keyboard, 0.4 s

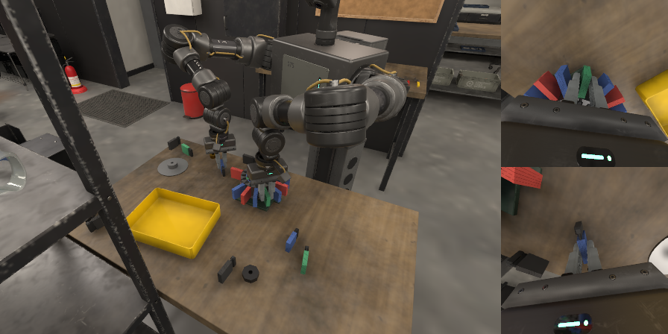R -118 614 832, 0 100 0, -97 0 -24, 11. L 43 574 613, 0 100 0, -96 0 -28, 19. Base. Camera 641, -1 60 80, 100 1 0

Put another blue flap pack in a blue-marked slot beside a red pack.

R> r13 x11 L> r1
